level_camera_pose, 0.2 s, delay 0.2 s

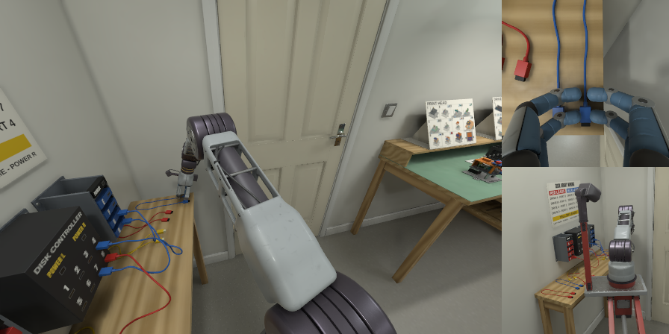R -347 585 695, -33 94 -9, -26 0 96, 7, tips 19 -12 129, 18 10 128, -18 14 130, -18 -14 130. Base. Camera 1414, 0 51 86, 100 0 0
R413646424467594491474500596007t500500500i500500500m500500500r500500500 B500500500

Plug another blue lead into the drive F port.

R414645422467594491473500596005t500501500i500499500m500494498r500506498
